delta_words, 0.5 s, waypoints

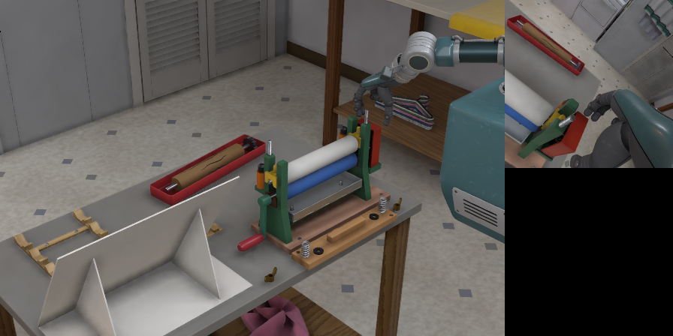R 293 889 1740, 0 100 2, -71 -1 71, 61, tips 15 8 125, 24 84 126, 7 84 126, -10 40 66, -22 40 59. Base. Camera 1116, 0 51 86, 100 1 0

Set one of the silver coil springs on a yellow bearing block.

R right 70 down 3 near 38 tipaway 3 ccw 30 tipright 1 close 15t500507500i500492500m500491499r500500500l500500500 B500500500
